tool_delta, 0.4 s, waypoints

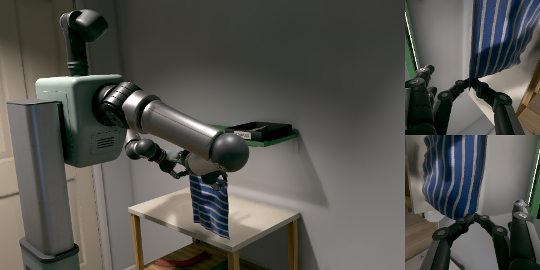R 52 459 1526, 47 57 67, 32 -82 48, 0, tips 0 -6 145, 23 84 143, 0 5 148, -23 77 145. L -96 455 1692, 60 57 56, -42 82 -39, 0, tips 0 5 145, 23 -77 145, 0 -6 148, -23 -77 145. Base. Camera 701, -1 18 98, 100 6 0

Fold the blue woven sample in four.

R499498503500500500500t500520488i500505497m500465477r500501500 L500502502t500479488i500499500m500535476r500500500 B500500500
